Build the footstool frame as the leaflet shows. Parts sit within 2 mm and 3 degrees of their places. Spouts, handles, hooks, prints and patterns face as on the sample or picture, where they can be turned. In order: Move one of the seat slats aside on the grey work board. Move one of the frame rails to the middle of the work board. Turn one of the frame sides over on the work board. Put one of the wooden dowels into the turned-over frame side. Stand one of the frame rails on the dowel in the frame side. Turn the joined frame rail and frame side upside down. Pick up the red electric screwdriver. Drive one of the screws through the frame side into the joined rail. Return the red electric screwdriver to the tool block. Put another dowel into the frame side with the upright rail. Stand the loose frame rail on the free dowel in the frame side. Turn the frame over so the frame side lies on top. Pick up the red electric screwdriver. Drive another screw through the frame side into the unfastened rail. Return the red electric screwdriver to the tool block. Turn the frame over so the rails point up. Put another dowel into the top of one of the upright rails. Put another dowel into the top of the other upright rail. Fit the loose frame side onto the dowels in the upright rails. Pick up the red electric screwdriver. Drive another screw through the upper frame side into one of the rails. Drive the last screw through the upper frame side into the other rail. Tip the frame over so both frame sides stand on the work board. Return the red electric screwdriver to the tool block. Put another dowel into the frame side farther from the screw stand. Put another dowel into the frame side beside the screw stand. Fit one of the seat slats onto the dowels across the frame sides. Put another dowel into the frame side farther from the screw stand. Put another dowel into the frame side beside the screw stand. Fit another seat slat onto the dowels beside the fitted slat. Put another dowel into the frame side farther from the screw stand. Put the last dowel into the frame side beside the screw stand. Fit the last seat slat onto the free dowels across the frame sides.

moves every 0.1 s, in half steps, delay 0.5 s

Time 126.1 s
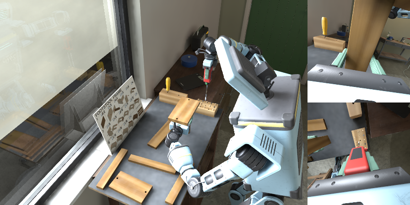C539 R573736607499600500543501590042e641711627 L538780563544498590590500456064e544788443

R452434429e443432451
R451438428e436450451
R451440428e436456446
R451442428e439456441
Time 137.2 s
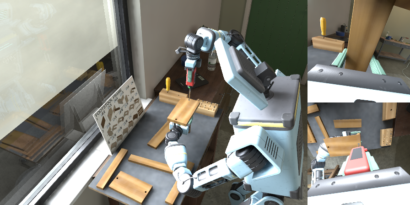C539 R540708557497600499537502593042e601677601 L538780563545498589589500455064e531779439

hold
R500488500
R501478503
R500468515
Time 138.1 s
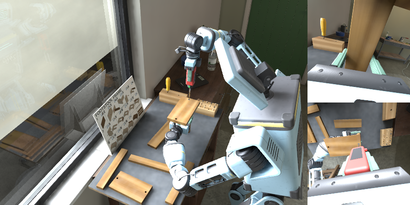C539 R540707557497600499537502593042e601676601 L538778563545498589589500455064e526773438

R489544596e517532531 L515504526473504512500e462444527
R489546596501502498500e512532527 L518506530469502515500e451418538
R489546596e509532524 L518506530469500515500e452402545
R489550596e508532521 L514504523472500514500e462404547
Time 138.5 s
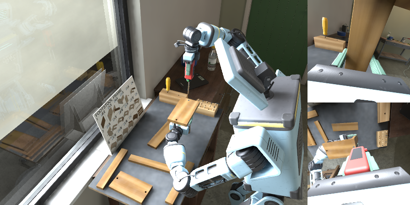C539 R539705569498600499539502592042e605676603 L538780563543499590590500457064e527774438

R491552592502502501500 L505492513483498508500e476432529
R490554587 L501478503493496497500e488464508
R489554585 L501472494493492482500e491478496
R490560583501502498500 L501472492490488467500e492482494
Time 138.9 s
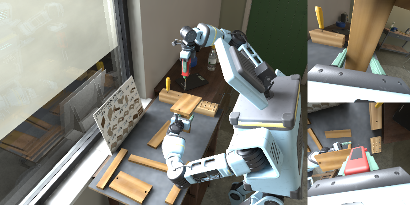C539 R537714590498600499541502591042e609682610 L541781568545519587589499455064e518761444

R492568577 L503480493484486456500e492488492
R492572568 L503480493482482451500e495490491
R495572552 L504484491481482448500e498498488
R496564533 L504486491480482446500
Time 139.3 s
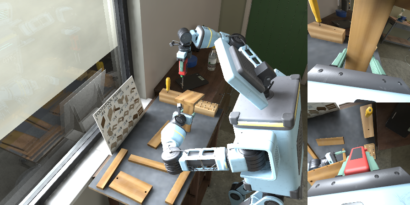C539 R534725610498600500542501591042e610689614 L543780572542533584590497456064e513747450

R500548515 L505490489480482446500
R500530504 L504490491481484448500e502516486
R500512500 L504490491481486448500
L505492489479486447500
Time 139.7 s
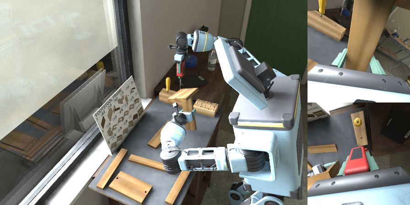C539 R532740628500600500543500591042e608697616 L543775570543529585588465468064e511744448

L504490491481486448500e505518485
L504494491481486448500
L504496491479488447500
L504494491481488448500e506520487
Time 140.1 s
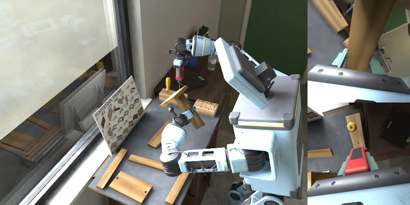C539 R532751632499600500542500591042e608702617 L544773568543524587568428486064e511745445

L504496491481490448500
L505494489480490446500
L504490491481490448500e510522487
L504496491481492448500e515530487
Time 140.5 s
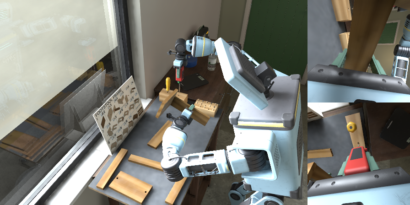C539 R532752632499600500542500591042e608702617 L545772566543518588531405505064e512750442

L504498491480494446500e512526488
L504494491480494446500
L504496491481494448500
L504496491481494448500e512520488
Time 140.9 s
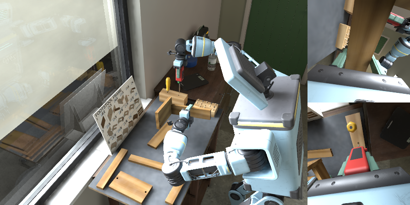C539 R532751632499600500542500591042e608702617 L545770564543513590488403520064e513753439

L504496491480496446500
L504496491480496446500
L504496491482498446500e514522489
L504500491481500448500e520530489
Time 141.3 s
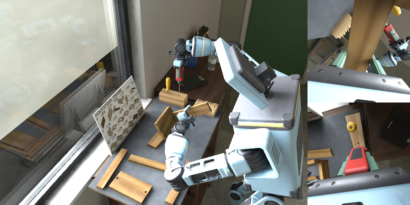C539 R532752632499600500542500591042e608702617 L546770562542508590447421532064e516760436

L504500491483500453500e517524492
L503500493486498461500e512516492
L504506495490500472500e511514496
L501508498496500485500
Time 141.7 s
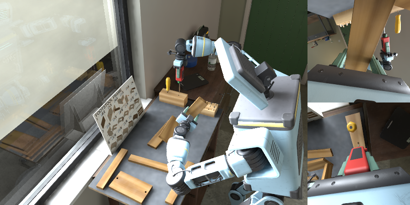C539 R532751632499600500542500591042e608702617 L547769560541503591419456538064e519763434

L501504498498500495500
hold
L500498500
hold
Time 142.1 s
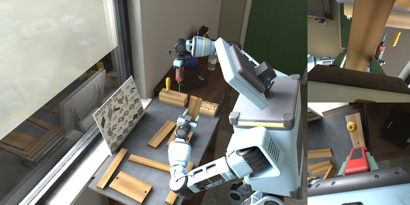C539 R532751632499600500542500591042e608702617 L548769559541498591409493541064e523769432

hold
R501500498
R499508497
R499518497
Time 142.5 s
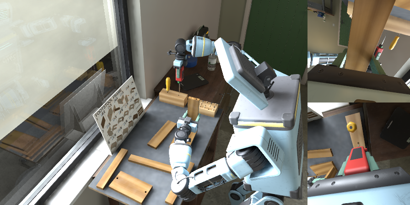C539 R532751632499600500542500591042e608702617 L548771558541497591409501541064e524771431

R498528499
R500536500
R501546498502502501500
R501552498 L500500500
R501552498 L500508500497500501500
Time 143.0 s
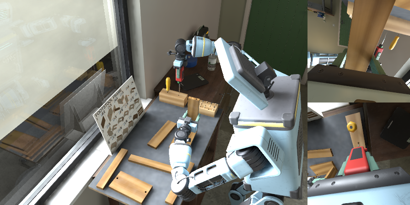C539 R532752632499600500542500591042e608702617 L548771558541497591409501541064e524771431

R501546498e495514502 L501518498
R501534498 L501520498
R501522498500500500522 L500522500499500502520
R501510498 L500512500
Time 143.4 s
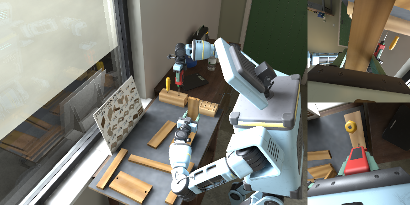C539 R531760632499600501543500590042e608706618 L548771558541497591409501541064e524771431

hold
hold
L500502500
hold
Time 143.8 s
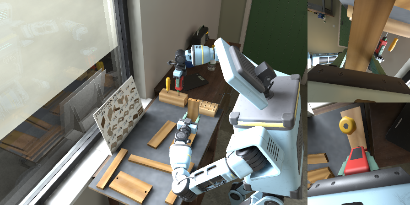C539 R531771632499600501543499590042e608710619 L548774558541498591409501541064e525773431

hold
hold
hold
hold
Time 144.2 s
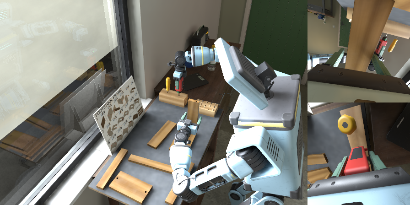C539 R531772632499600501543500590064e608710619 L548775558541498591409500541084e526773431

R500498500
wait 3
R499486502 L496490494
R499470502 L493480486
R500450500 L489462476
R501436498 L484452462498500499500
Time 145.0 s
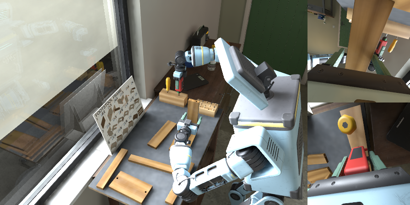C539 R531772632499600501543500590064e608710619 L548776558541498591409500541084e526773431

R500418500 L475456448491500505500
R501414498e498458490 L467472435483500510500
R508430492 L458482421473500517500
R520458485 L454490410466502518503
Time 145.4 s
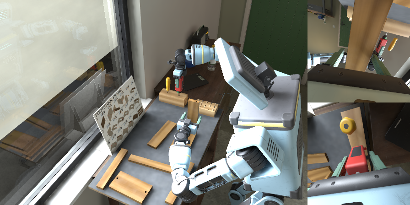C539 R531768632499600501543500590064e608709618 L547773556541498591409500541084e525772430

R541492472 L450492404463502519500e478364425
R560524458500500500460 L450496404463502521500
R573546449500502500460 L451496402462502523500
R576556446500502500460 L451496402463502521500
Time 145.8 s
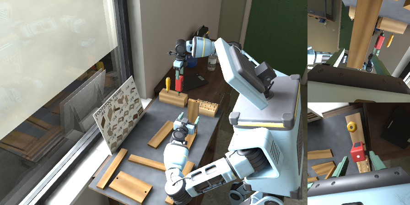C539 R532750632499600501543500590064e608702617 L541764544540509591409499541084e517759419

R574560445e569522521 L448496399461502520500
R571564446498500499500e561522516 L450498400461502520500
R571568448e558524512 L448496399460504522500
R566572453 L449496401460504522500
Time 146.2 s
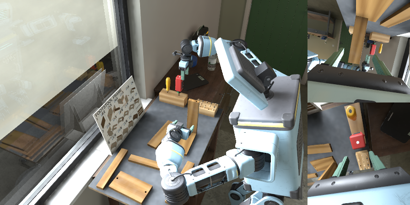C539 R541751625499600501544499590054e617700621 L531763524538538585409497542087e512731403

R560580457 L448496399461504520500
R554588462 L447496396459504519500
R536580472 L447494396459504519500
R522572484 L447494396459504519500e517478481
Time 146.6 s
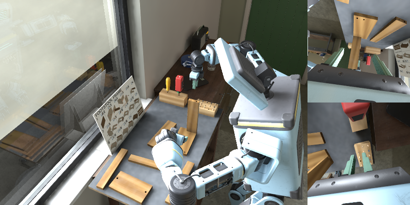C539 R557764613499600502544499590021e633706626 L520762502531564570410495544087e517716390

R511552494 L447494401462504518500
R505534498 L451492407464504517500
R501516498e496498500 L460492421469504515500
L468494438473504512500
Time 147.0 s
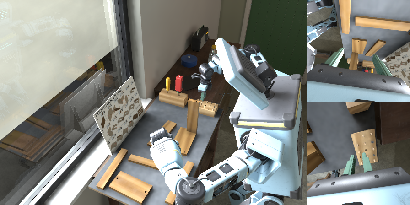C539 R570782604499600501544499590021e642712627 L509760480521585548412495548087e522711382

L473494447476504509500
L474494449479502508500
L474494449481502509500e508490492
L477494453481502509500
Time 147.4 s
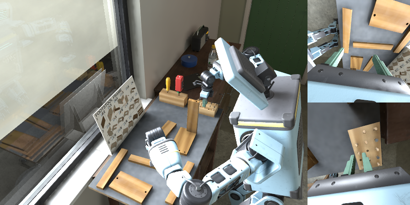C539 R572792603499600501544499590021e643717628 L499759460510597523414497551087e526708378

L485496469
hold
hold
hold
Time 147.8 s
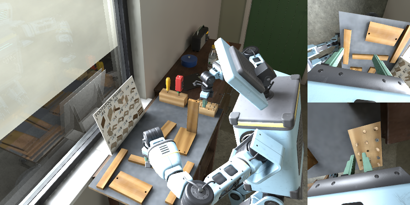C539 R572792603499600501544499590021e642716628 L493758448503600507415499553087e527707376

hold
hold
R498506504
R499512506498500499500
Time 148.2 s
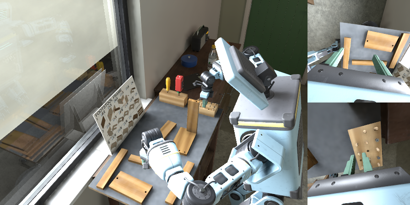C539 R572792603499600501544499590021e642716628 L491757443500600500415500553087e528706375

R500518504
R502520501
R501516498
R500510500
hold
R500502500
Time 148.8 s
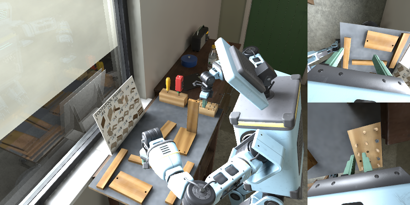C539 R572794603499600501544500590021e642716628 L491757443500600500415500553087e528706376

R500500500500500500479
hold
R500500500
hold
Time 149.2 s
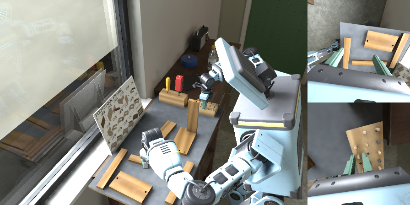C539 R572797603499600500544500590021e641717628 L491757443500600500415500553087e528706376

hold
hold
hold
R500490500
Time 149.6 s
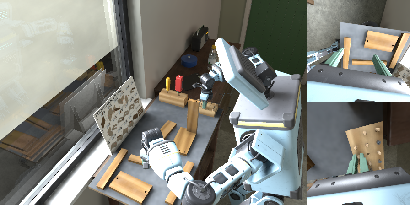C539 R572797603499600500544500590007e641717628 L491757443500600500415500553087e528706376

R500476500
R500454500
R500434496
R496416479
R493408462
R491408446e477462497
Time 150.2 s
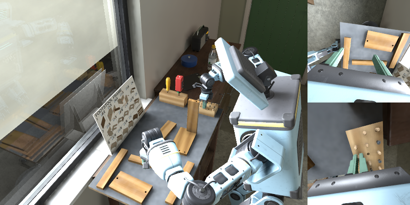C539 R572796603499600500544500590006e641717628 L491757443500600500415500553087e528706376

R490416437e468456493
R491420431
R489422425
R490434422 L501506498498500499500
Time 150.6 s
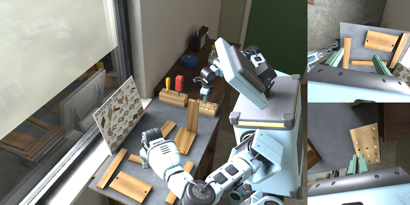C539 R572783602499600500544500590006e643714628 L491757443500600500415500553087e528706376

R487428420
R484434417e441446474
R481442413e434446467 L500500500
R475452408500502500500e427450457
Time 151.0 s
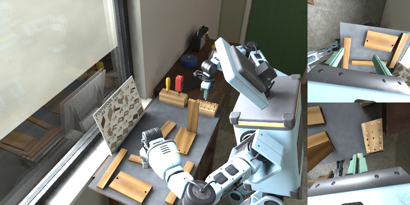C539 R569763588498600501544500590006e637705626 L490756443500600501415499553087e529705376

R467466405e423454451
R460492406
R455516408
R450534415
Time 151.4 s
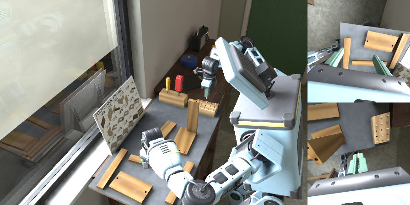C539 R567749571499600500544500590006e625695622 L491757443500600500415500553087e528706376

R448552425
R447568436e425524446
R449576443e434528447
R451582448e439536449
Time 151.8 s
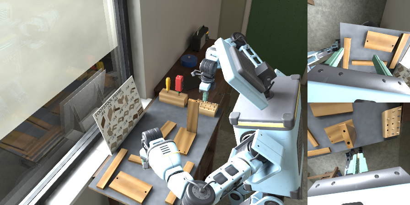C539 R560742550499600501545500589006e608686611 L491758442500600500415500553087e528707376

R451584452
R454588456
R457590459
R461594464
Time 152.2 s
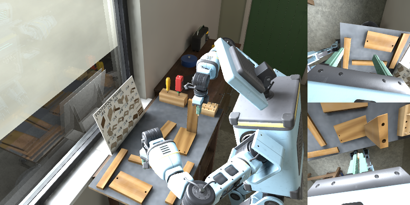C539 R549752533500600501545500589006e590688598 L491757443500600500415500553087e528706376

R466596468e466554457
R475586478
R484576487
R494556493
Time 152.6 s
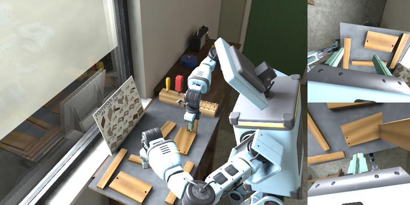C539 R539770522500600500545500589006e577697587 L491757443500600500415500553087e528706376

R499534497
R499514502
hold
R500500500
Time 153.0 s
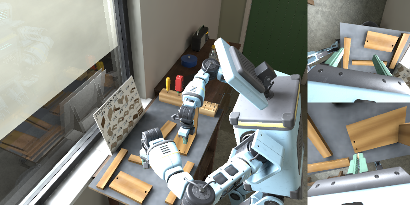C539 R532789515499600500545500589006e569709578 L491757443500600500415500553087e528706376

R500500500
hold
hold
hold
